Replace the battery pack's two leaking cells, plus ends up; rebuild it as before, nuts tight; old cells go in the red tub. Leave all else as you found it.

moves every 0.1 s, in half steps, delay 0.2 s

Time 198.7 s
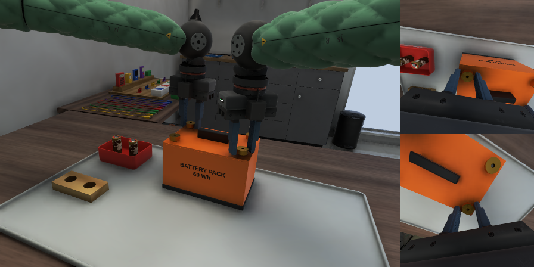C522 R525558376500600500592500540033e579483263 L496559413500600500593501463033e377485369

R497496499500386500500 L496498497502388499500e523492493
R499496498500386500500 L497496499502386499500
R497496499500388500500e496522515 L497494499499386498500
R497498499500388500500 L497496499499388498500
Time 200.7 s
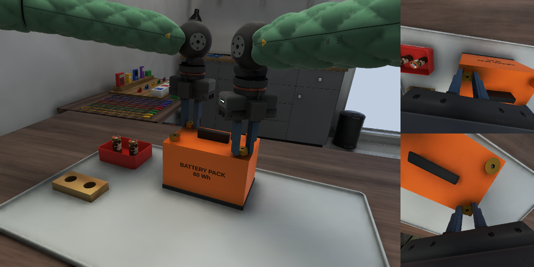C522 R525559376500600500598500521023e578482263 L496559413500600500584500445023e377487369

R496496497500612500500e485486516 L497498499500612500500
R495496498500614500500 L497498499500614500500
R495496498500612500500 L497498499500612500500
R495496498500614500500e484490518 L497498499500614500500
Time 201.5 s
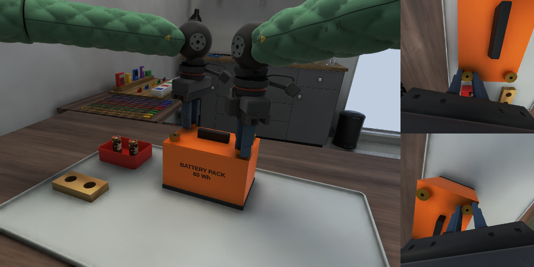C522 R525559376500600500511500401023e575473263 L496559414500600500437500422023e376494371

R495496498500522500500 L497498499501522502500
R499496498500462500500 L497498499500462500500
R499498498500414500500 L498496496500414500500
R499498498500390500500e504536514 L499496498500390500500
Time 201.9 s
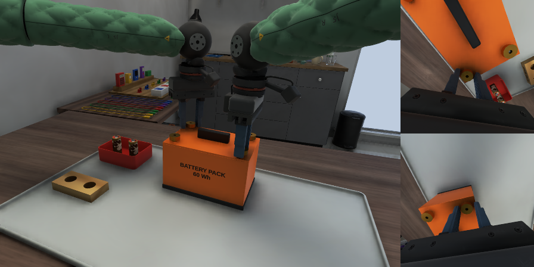C522 R524559376500600500462500408033e573469263 L496559414500600501407500462033e376495371

R497496499500388500500 L499496498500388500500
R497496499500384500500 L496496497502384499500e518496496
R497498499500384500500 L496494497502384499500
R497496499502386499500e502532514 L497496499502388499500
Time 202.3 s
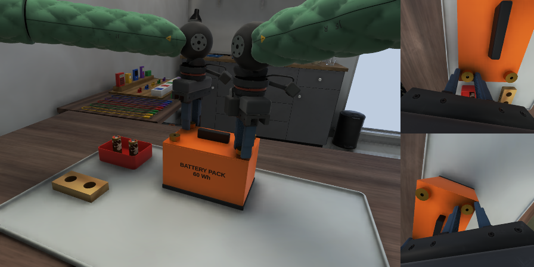C522 R525559376500600500530500405033e575474263 L496559414499600500454500411033e376493370

R496498497500386500500 L497498499499386498500
R497496499500388500500 L499496498499386498500
R497498499500388500500e500528513 L497496499500386500500e522496494
R497496499500388500500 L497498499502388499500
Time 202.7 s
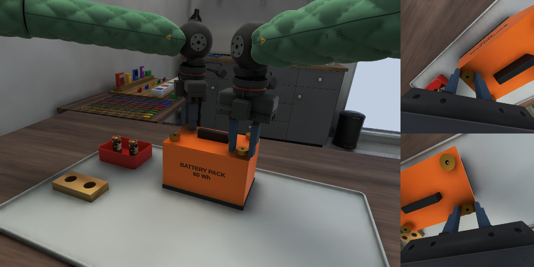C522 R525559376500600500592500460033e577479263 L496559413500600500536500407033e377490370

R497494499500386500500 L496496497502388499500
R497496499500388500500e498526514 L496496497500388500500
R497498499500388500500 L499496498500388500500
R497496499500388500500 L497496499500388500500e526494494
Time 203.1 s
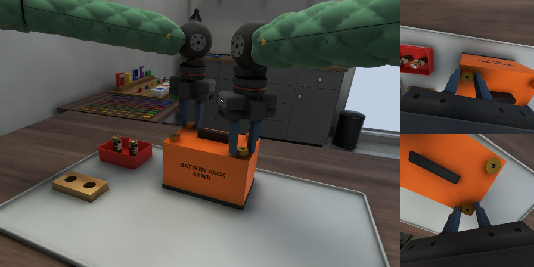C522 R525559376500600500591500541033e579483263 L496559413500600501593500464033e377486369

R499498498500386500500 L497496499500386500500
R497496499500384500500e499526512 L497496499502384499500
R496496497500386500500 L497496499502386499500
R496496497500384500500e497522512 L497496499500384500500
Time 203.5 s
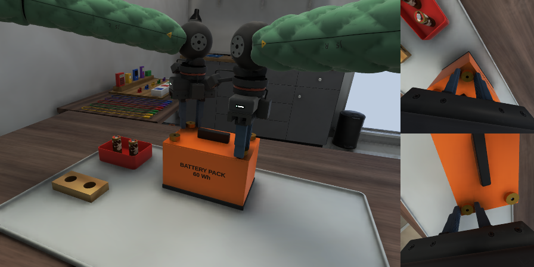C522 R525559376500600500532500595033e580487263 L496559413499600500590500544033e379481367

R497498499500394500481 L497498499500394500481
R498498501500430500500 L497496499500430500500
R499496498500472500500 L496496497500472500500
hold
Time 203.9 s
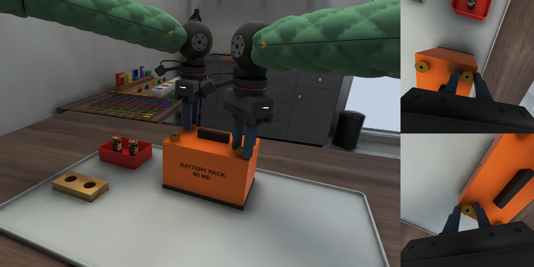C522 R525559376500600500452500588025e580490263 L496559414499600500529500596033e380477366

R497496499500500500500 L497498499
L497498499499500498500
hold
hold
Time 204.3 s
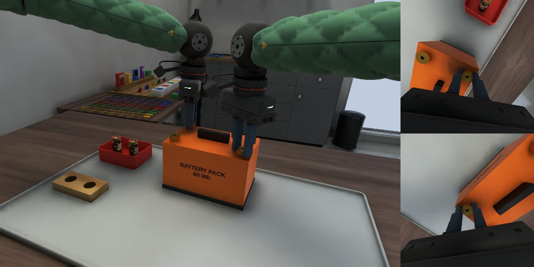C522 R525559376500600500441500581023e581491263 L496559413499600500517500599024e381476366

L497498499500500500500
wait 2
R497496499500546500500e493502512 L497498499500546500500
R497498499500592500500 L497498499500592500500
R497498499500612500500e489492514 L497498499500612500500e512536507
R499498498500614500500 L497498499500614500500
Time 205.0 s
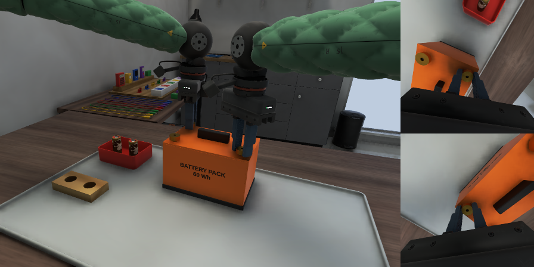C522 R525559376500600500452500588023e580490263 L496559413500600500528500596024e380477366

R499498498500614500500 L497498499500614500500
R499498498500614500500e489492514 L497498499500614500500
R498498496500612500500 L496498500500612500500
R498498496500616500500 L496498500500616500500
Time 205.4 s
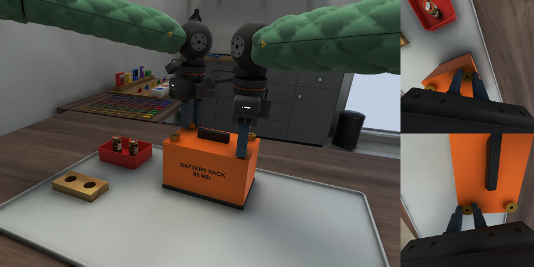C522 R525559376500600500522500598023e580487263 L496559413500600500585500553023e379482368

R498498496499614498500 L497498499500612500500
R498498496499614498500e487490515 L497498499500614500500e518530505
R496498495500612500500 L497498499500612500500
R496498495500614500500 L497498499501614502500
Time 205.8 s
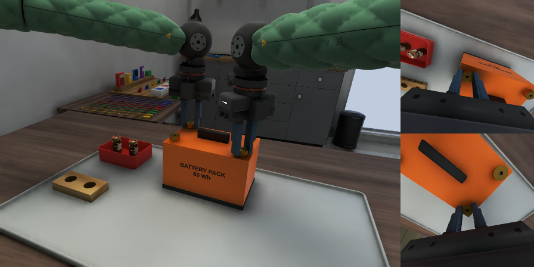C522 R525559377500600500592500539023e579484263 L496559413500600500593500463023e377486369

R496498495500614500500e485486516 L497498499501616502500
R496498495500614500500 L497498499500616500500
R496498495500612500500 L497498499500612500500
R494498496498614501500 L497498499500612500500
